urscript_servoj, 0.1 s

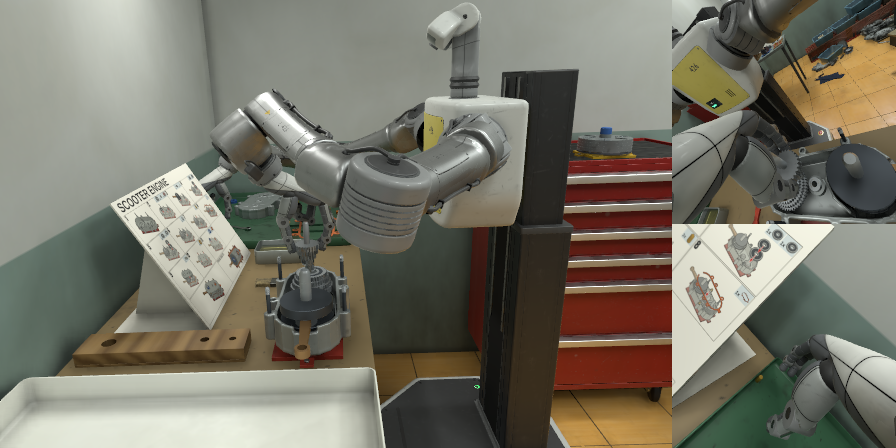R joints 53 48 -44 104 48 -75 40, 724 -198 871, 0 0 -100, 96 29 0, 68, tips 12 9 134, 25 93 136, 7 92 135, -11 43 71. L joints 56 73 -35 125 135 -105 -85, 414 283 946, 0 0 -100, 93 38 0, 39, tips 14 -23 134, 25 -78 135, 6 -79 135, -11 -47 60. Torso joints 613. Base. Camera 347 1118 1243, 1 -96 -30, -100 0 -4
servoj([0.9208, 0.8356, -0.7709, 1.8129, 0.8452, -1.3079, 0.7005]) # right
rq_move(88) # right
set_thumb([0.012, 0.009, 0.134]) # right
set_index([0.025, 0.093, 0.136]) # right
set_middle([0.007, 0.092, 0.135]) # right
set_ring([-0.011, 0.043, 0.071]) # right
servoj([0.9753, 1.2811, -0.6185, 2.1765, 2.3634, -1.8374, -1.4769]) # left
rq_move(158) # left
set_thumb([0.014, -0.023, 0.134]) # left
set_index([0.025, -0.078, 0.135]) # left
set_middle([0.006, -0.079, 0.135]) # left
set_ring([-0.011, -0.047, 0.060]) # left
set_torso([0.613])
set_base([0.000, 0.000, 0.0000])

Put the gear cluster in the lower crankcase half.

servoj([0.9183, 0.8353, -0.7715, 1.8122, 0.8423, -1.3045, 0.7000]) # right
rq_move(89) # right
set_thumb([0.011, 0.009, 0.134]) # right
set_middle([0.007, 0.093, 0.135]) # right
servoj([0.9961, 1.2829, -0.6742, 2.1839, 2.3472, -1.8267, -1.5264]) # left
rq_move(196) # left
set_thumb([0.017, -0.061, 0.121]) # left
set_index([0.022, -0.056, 0.129]) # left
set_middle([0.006, -0.060, 0.129]) # left
set_torso([0.615])
set_base([0.000, 0.000, -0.0003])
